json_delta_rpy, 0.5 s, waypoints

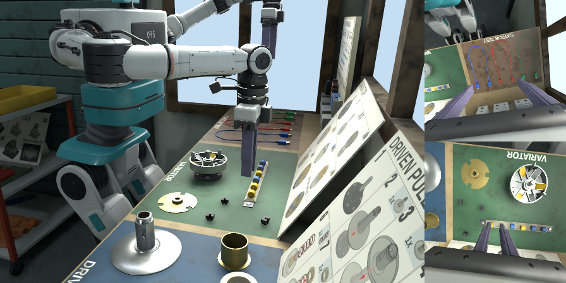R 519 -226 875, -1 0 -100, 0 100 0, 25. L 460 300 1081, 0 0 -100, 0 100 0, 128. Base. Camera 680 -951 1217, -31 89 -35, 94 33 0

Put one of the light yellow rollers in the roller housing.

{"right": {"position": {"x": 20.3, "y": -12.1, "z": -15.3}, "rotation": {"roll": -0.1, "pitch": -0.7, "yaw": 2.6}}, "left": {"position": {"x": 0.0, "y": 0.1, "z": 0.1}}, "base": {"forward": -0.1, "left": 0.0, "turn_left": 0.0}}
